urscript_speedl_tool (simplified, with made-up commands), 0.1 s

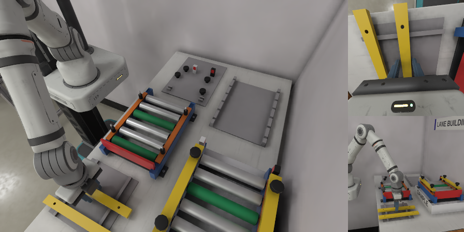R -269 611 199, 0 100 0, 45 -1 89, 33. Base. Camera 1501, -2 78 63, 100 3 0

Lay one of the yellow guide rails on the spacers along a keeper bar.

speedl(in_tool([-0.001, -0.001, 0.007, 0.00, 0.00, 0.00]), a=5)
rq_move(255)
set_base([0.000, 0.000, 0.00])
